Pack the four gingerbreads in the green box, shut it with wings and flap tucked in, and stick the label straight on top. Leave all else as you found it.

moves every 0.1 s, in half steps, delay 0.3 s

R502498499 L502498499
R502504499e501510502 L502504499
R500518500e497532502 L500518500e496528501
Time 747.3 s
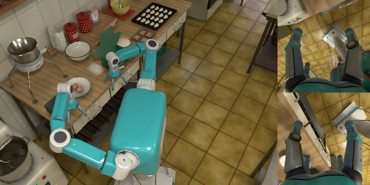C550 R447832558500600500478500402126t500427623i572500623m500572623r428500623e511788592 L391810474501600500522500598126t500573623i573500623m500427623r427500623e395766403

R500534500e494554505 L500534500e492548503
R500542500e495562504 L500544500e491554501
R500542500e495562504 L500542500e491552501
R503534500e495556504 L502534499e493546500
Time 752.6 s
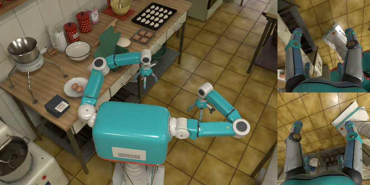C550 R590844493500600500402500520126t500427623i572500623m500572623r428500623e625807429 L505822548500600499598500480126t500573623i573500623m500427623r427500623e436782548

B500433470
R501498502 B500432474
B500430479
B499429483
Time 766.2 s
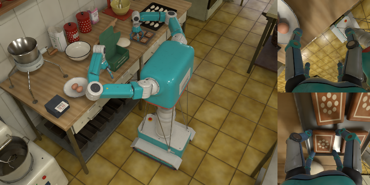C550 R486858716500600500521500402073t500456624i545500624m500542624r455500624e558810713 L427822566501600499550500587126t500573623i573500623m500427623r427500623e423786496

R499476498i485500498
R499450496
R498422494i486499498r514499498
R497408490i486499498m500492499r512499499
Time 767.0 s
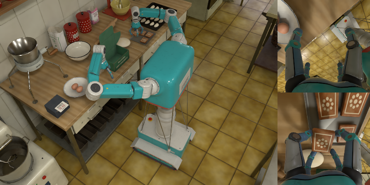C550 R485843715500600500521500402064t500456623i543500623m500534622r461500622e556805712 L427822566501600499550500587126t500573623i573500623m500427623r427500623e423786496

R464496373500506500500t500508499i487497498m501498500r509497498
R455500377498506501500i486496498m501498500r509496499e427492479
R445500384i486496498m501499500r508496499e419484470
R438500394i486496498m501499500r508496499e410490462
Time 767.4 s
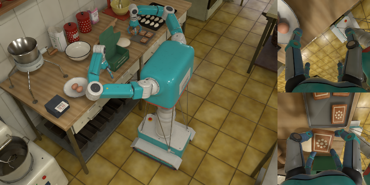C550 R481832697500600500519500402062t500459623i542500623m500534622r461500623e549797711 L427822566501600499550500587126t500573623i573500623m500427623r427500623e423786496

R429502399t500508498i486496497m502500500r508496498e403500452
R425504401i486496497m502500500r508496498e403498442
R425504404t500509498i486495497m502500500r507495498e407500434
R425502404i488497498m500495499r506497499
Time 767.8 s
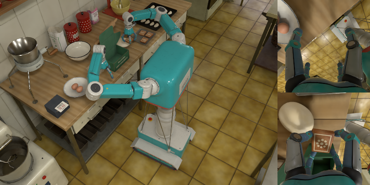C550 R469833672500600500516500401061t500459623i542500623m500533622r461500623e532795704 L427822566501600499550500587126t500573623i573500623m500427623r427500623e423786496

R427502403t500508499i488496498r506496499
R431500409500500500500i488496498m500498499r506496499
R458500442i487496498r507496499
Rt500509499i488496498r507496499
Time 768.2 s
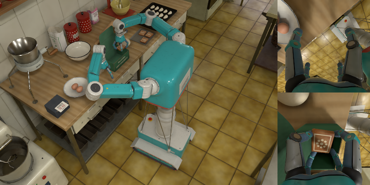C550 R450834648500600500516500401061t500459623i542500623m500532622r462500622e507795685 L427822566501600499550500587126t500573623i573500623m500427623r427500623e423786496

R501498502i487495498r507495499
Ri487495498m500501501r508495499
R500500497i487495498r508495499
R496520491i487495498r508495499
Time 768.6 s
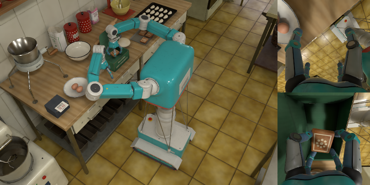C550 R442835638501600500516500401060t500458623i542500623m500532621r461500623e501794677 L427822566501600499550500587126t500573623i573500623m500427623r427500623e423786496

R492546486i487496498m500495499r508496499
R495564489i487496498r508496499
R499568496i488495498m499499500r508495499
R502572499498500501500i487495498m500501500r508495499
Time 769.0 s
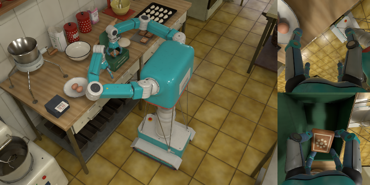C550 R441837638500600500516500401061t500458623i542500623m500533622r460500623e501796677 L427822566501600499550500587126t500573623i573500623m500427623r427500623e423786496

R503570498i487495498m500502500r508495499
R503550498i487495498r508495499
R502528499i487495498r508495499
R502514499t500508499i488495498m499499500r508495499
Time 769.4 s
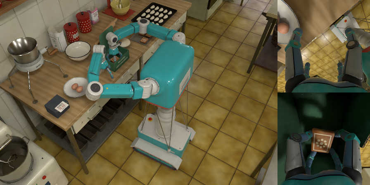C550 R440854637500600500516500401060t500458623i542500623m500532622r460500623e500806677 L427822566501600499550500587126t500573623i573500623m500427623r427500623e423786496

Rt500507499i488495498r507495499
Ri488495499r507495499
Ri488495499r506495499
Rt500506500i491497500r504497500
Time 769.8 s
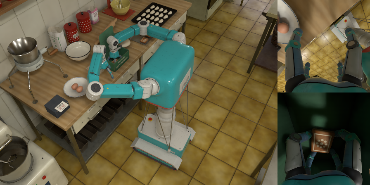C550 R440858637500600500516500401061t500458623i542500622m500532622r461500622e500807677 L427822566501600500550500587126t500573623i573500623m500427623r427500623e423786496

R503506500t500503500i497499500m500499500r502499500
R503492500t500501500i501500500m500501500r499500500
R503462500t500499500i502500500m500503500r498500500
R501426502t500498500i503500500m500504500r496500500
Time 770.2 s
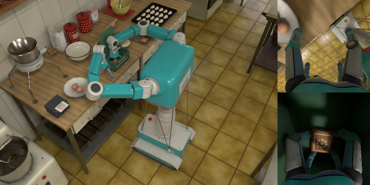C550 R440858636500600501516501401063t500456623i543500622m500532622r461500622e500807677 L427822566501600500550500587126t500573623i573500623m500427623r427500623e423786496

R500404500t500497500i503500500m500505500r495500500
R503398500t500494500i506500501m500514501r491500501
R511400512m500513501
R526412528t500499500i502500501m500511501
